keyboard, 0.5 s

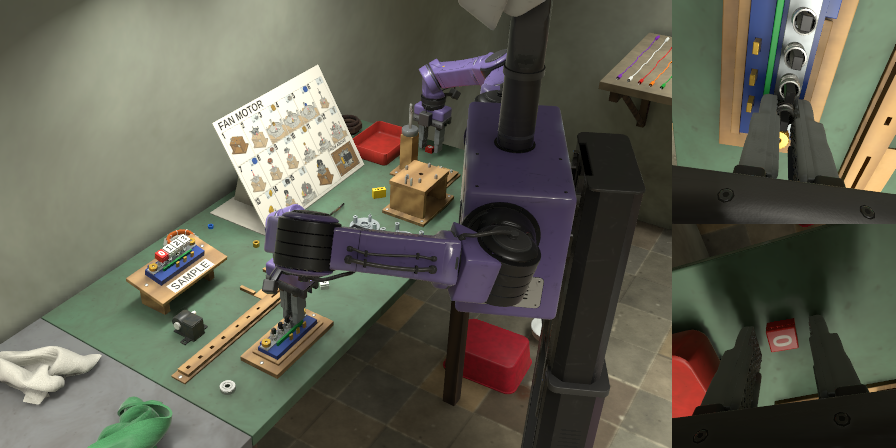R 257 1074 2017, 0 100 -1, 78 0 -62, 40. L -97 1046 1249, 0 100 0, -82 0 57, 14. Base. Camera 1916, -1 55 83, 100 1 0

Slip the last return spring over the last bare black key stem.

R> f1 L> x14
